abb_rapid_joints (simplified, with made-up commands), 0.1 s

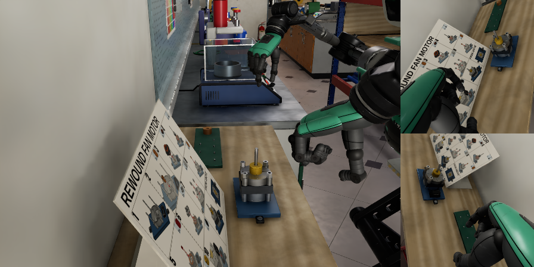R joints 138 90 -98 121 113 -79 -9, 402 -285 1094, -1 0 -100, 71 71 -1, 32, tips 15 14 124, 15 79 125, 7 43 74, -10 40 66, -21 39 60. L joints 118 91 -80 122 113 -77 -10, 402 285 1091, 2 -1 -100, -71 71 -2, 32, tips 15 -15 108, 16 -79 109, 6 -43 74, -10 -40 66, -21 -39 59. Torso joints 211. Base. Camera 573 762 1363, 3 -92 -39, -100 -2 -3
T_ROB_R: MoveAbsJ [137.8,89.7,-98.4,120.7,113.1,-79.3,-9.2], v10, fine, tool0;
T_ROB_R: g_MoveTo 32.2;
T_ROB_R: Set_thumb [14.8,14.1,124.2];
T_ROB_R: Set_index [15.1,79.3,125.3];
T_ROB_R: Set_middle [6.5,43.3,74.4];
T_ROB_R: Set_ring [-9.6,40.3,66.0];
T_ROB_R: Set_little [-21.5,39.1,59.8];
T_ROB_L: MoveAbsJ [118.3,91.3,-79.5,122.1,112.9,-77.4,-10.1], v10, fine, tool0;
T_ROB_L: g_MoveTo 31.6;
T_ROB_L: Set_thumb [15.4,-14.6,108.4];
T_ROB_L: Set_index [15.6,-79.1,109.0];
T_ROB_L: Set_middle [6.4,-43.4,73.8];
T_ROB_L: Set_ring [-9.8,-40.1,65.9];
T_ROB_L: Set_little [-21.0,-39.0,59.4];
Set_torso [211.2];
Set_base [0.0,0.0,0.0];

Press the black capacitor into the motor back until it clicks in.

Stop;
